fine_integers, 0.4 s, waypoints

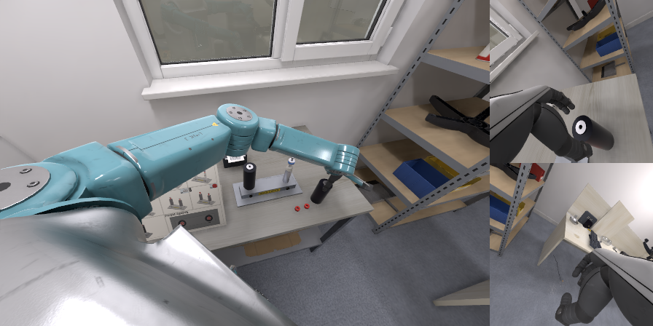R 503 -379 281, 0 0 -100, 41 -91 0, 22, tips 16 21 106, 17 72 108, 6 44 74. L 601 5 143, 0 1 -100, -100 -4 0, 70, tips 16 -4 125, 24 -89 126, 7 -89 126. Base. Head 36 48. Camera 122 46 640, 54 39 -74, 59 -81 0
50344,-37871,28068,30718,6566,15,2204,1626,2095,10629,1685,7242,10777,641,4356,7418,60100,500,14281,-22642,21674,25,6991,1551,-414,12458,2361,-8903,12563,673,-8907,12572,0,0,0,6267,8365

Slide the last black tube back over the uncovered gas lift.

50350,-37892,28051,30721,6563,11,2208,1620,2090,10628,1688,7249,10772,643,4357,7431,60150,585,13520,-22645,21682,45,6029,1551,-914,12458,2361,-8503,12563,673,-8407,12572,10,1,-3,6257,8357
